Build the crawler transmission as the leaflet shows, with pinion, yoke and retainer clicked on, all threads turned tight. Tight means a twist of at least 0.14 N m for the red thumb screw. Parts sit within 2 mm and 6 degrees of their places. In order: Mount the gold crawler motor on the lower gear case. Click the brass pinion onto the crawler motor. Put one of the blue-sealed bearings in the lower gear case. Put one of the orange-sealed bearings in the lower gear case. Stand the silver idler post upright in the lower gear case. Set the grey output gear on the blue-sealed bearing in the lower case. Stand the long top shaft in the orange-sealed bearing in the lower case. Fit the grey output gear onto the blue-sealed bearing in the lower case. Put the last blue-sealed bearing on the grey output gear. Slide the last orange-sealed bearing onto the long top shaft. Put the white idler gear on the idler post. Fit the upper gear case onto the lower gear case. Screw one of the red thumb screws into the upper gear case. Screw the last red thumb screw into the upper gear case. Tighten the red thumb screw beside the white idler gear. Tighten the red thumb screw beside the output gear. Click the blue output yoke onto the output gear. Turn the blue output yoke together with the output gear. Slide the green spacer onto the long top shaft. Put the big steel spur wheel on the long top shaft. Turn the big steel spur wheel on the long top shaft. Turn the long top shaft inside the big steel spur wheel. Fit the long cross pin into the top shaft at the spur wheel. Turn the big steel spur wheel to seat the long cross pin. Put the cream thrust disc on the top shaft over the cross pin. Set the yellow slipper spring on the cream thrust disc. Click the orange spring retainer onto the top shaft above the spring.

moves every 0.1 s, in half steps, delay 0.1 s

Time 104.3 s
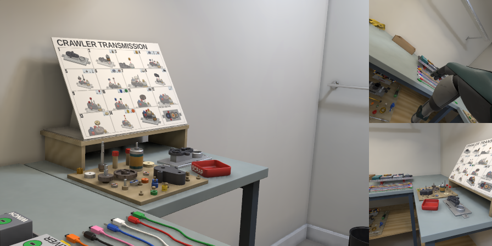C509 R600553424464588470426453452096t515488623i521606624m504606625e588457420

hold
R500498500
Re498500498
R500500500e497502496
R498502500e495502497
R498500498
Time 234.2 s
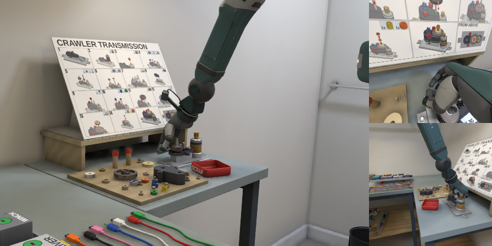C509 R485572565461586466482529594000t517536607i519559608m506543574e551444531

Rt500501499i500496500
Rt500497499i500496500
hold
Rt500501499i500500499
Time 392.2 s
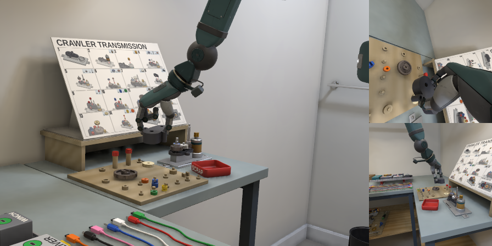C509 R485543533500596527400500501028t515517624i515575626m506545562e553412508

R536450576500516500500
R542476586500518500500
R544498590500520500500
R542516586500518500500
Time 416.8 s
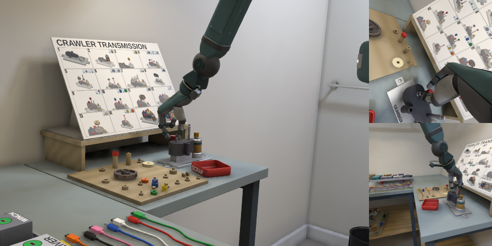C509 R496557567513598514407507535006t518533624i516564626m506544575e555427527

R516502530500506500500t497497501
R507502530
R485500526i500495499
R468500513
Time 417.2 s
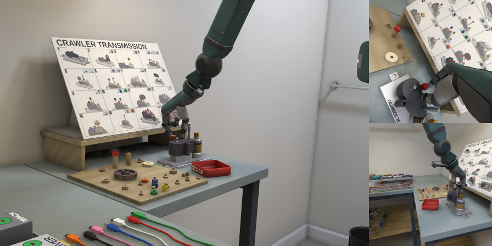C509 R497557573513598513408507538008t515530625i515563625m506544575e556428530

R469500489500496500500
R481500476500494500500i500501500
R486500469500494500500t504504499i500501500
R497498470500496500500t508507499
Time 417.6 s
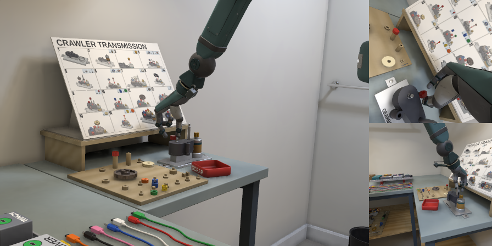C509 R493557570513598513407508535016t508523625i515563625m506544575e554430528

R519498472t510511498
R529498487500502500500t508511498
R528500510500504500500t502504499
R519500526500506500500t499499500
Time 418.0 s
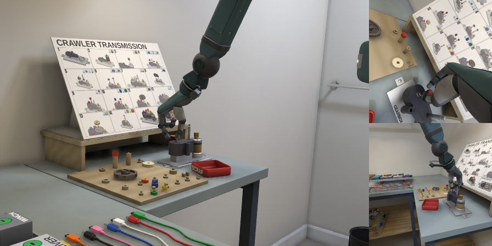C509 R496557567513598514407507535006t518533623i516564625m506544575e555427527

R517502532500506500500t497497501
R517502527499506498500i500496499
R513500516i500494499
hold
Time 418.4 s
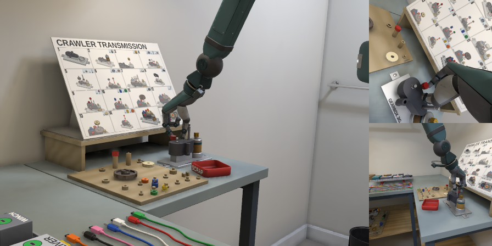C509 R499557572514598513408508538008t515530624i515564625m506544575e556427530

R500500500i500498500
Ri500501500
R488500504
R470500512500498500500
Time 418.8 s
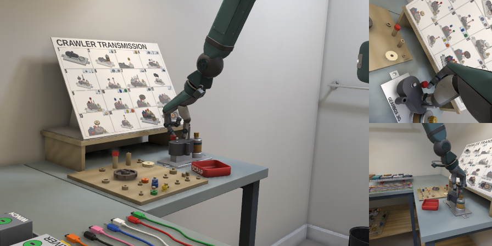C509 R498557572514598513408508538008t515530624i515563625m506544575e556428530

R464500506
R472500490500496500500
R482498475501494502500
R483498468501494502500
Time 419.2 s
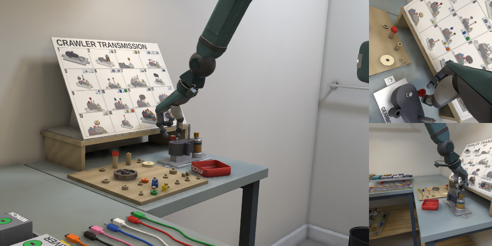C509 R493557571513598513407508536013t509526625i515563625m506544575e554430529

R496500468500496500500t508506499
R520500473t510511499
R531500490500502500500t508512498
R528498510500504500500t502503499
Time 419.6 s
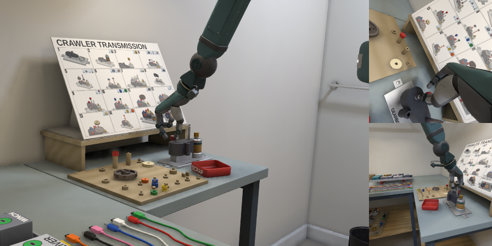C509 R495557566513598514406508534006t517532624i515563625m506544575e554427527

R519500524500506500500t499499500
R516500530500506500500t497497501
R504502529500506500500i500495500
R482500526500502500500i500494499
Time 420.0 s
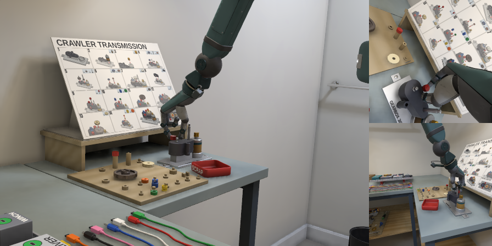C509 R498557571513598513408507538009t516531624i515565626m506544575e556428530

R467500511500498500500
R472500490500496500500i500500499
R481500476500494500500i500501500
R486498469500494500500t504504499
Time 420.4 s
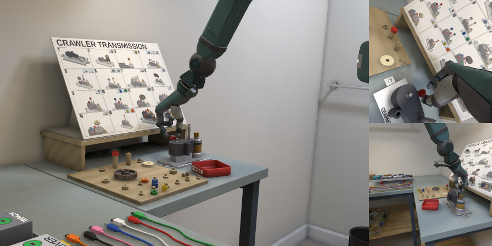C509 R493557571513598513407508536013t509525625i516562625m506544575e554430529

R497500470500496500500t508507499
R519500472t511511498
R530500488500502500500t508512498
R529500512500504500500t502504499
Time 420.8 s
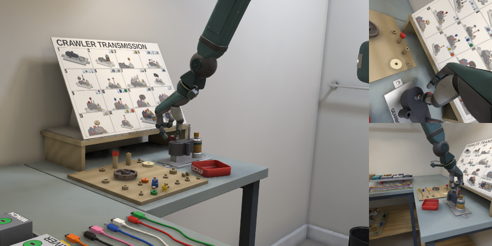C509 R495557566513598514406508534006t517532624i516563625m506544575e554427527

R520500525500506500500t498499500
R516500530500506500500t497497501
R504502529
R483500527i500494499
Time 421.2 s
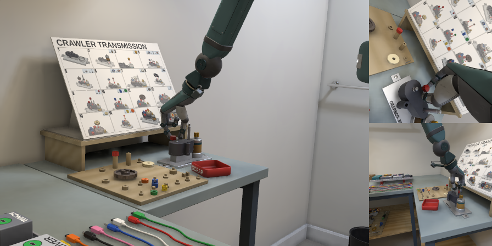C509 R498557571513598513408507537008t515531624i515565626m506544575e556428530

R468500513
R472500490500496500500i500499500
R481500474500494500500i500501500
R486500469500494500500
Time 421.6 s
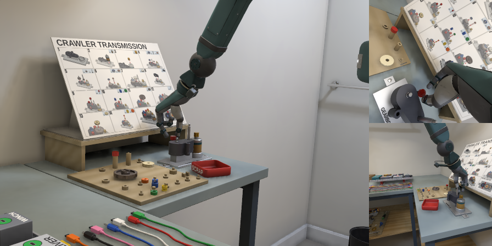C509 R493557571513598513407508535012t508526625i516562625m506544575e554430529

R497500470t508506499
R518500470t511510499
R529500487500502500500t510511498
R528500510500504500500t503504499
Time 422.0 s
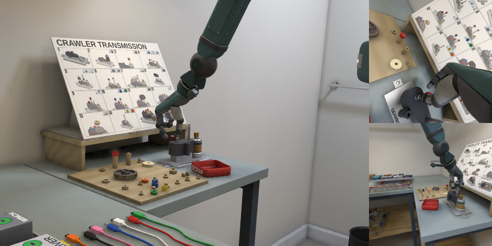C509 R495557566513598514406508534006t517532624i516563625m506544575e554427527

R520500525500506500500t499499500
R517500532500506500500t497498501
R505502531
R483500527t499499500i500495499
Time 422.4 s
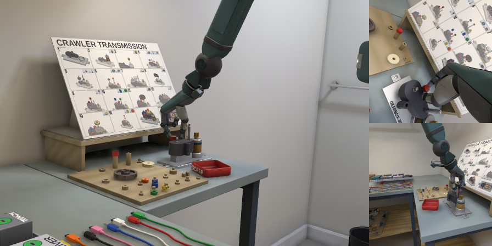C509 R498557571513598513408508537008t516531624i515565626m506544575e556428530

R468500513
R471500488500496500500
R480500475500494500500i499500500
R484500470500494500500
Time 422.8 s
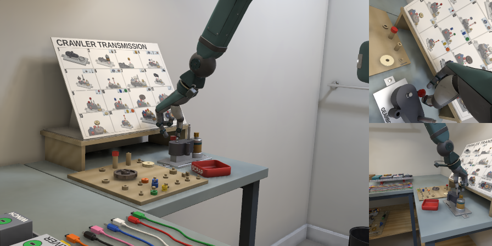C509 R493557571513598513407508536013t508526624i515563625m506544575e554430529

R497500470500496500500t508506500
R520500469t511510500
R531502486500502500500t510512499
R528500510500506500500t503505499
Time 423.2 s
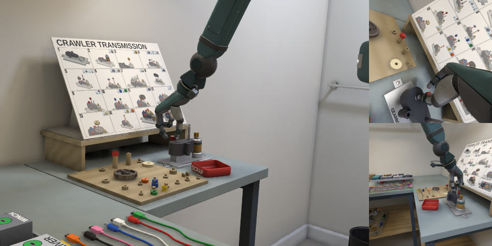C509 R495557566513598514406508534006t517532624i515563625m506544575e554427527

R519500526500506500500t499499500
R516500530500506500500i500499500
R516502526500506500500t498497500i501496499
R513500516i501495499
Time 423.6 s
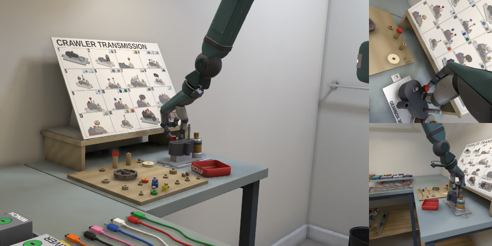C509 R498557571513598513408507538008t516531624i515566626m506544575e556427529

Ri501495499
R500500500i500497500
Ri500499500
R488500504
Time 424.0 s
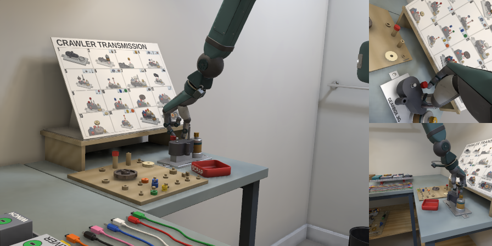C509 R499557572513598513408507538008t516530624i515562625m506544575e556427530

R472498511500498500500
R463500506500496500500i500501500
R472500490500496500500
R481498476500494500500
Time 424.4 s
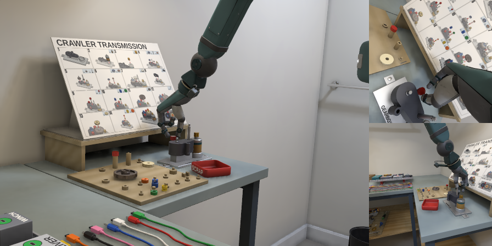C509 R493557572513598513407508537012t512526625i516562625m506544575e555430529

R483500468500494500500t503505500
R496500468t507507500
R521502471t511509500
R534506486500502500500t512508499
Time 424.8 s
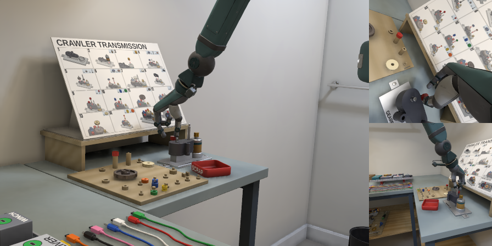C509 R493556567513598514406508534008t513530624i516563625m506544575e554428527

R530504509500504500500t506504499
R519500524500506500500t500499500
R516500530500508500500t497497501i499499500
R505502531
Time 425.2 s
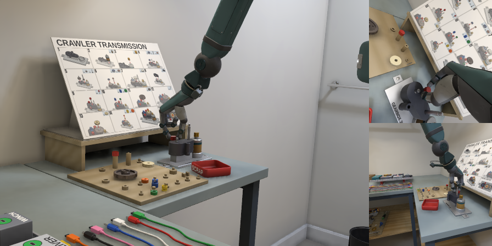C509 R497557569513598513407507537009t517532624i515567626m506544575e556427529

R483500527i500494499
R467498511500498500500
R469500489500496500500i500499500
R481500476500494500500i500501500
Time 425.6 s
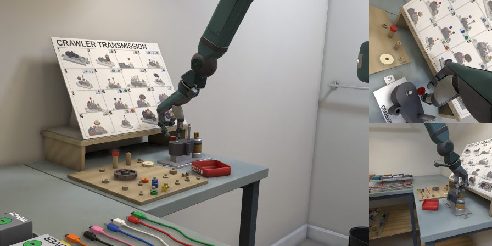C509 R493557572513598513407508537012t512526625i515562625m506544575e555430529

R486500469500494500500t504505499
R497500470t508507499
R520500469t512509499
R532504483500502500500t513510498
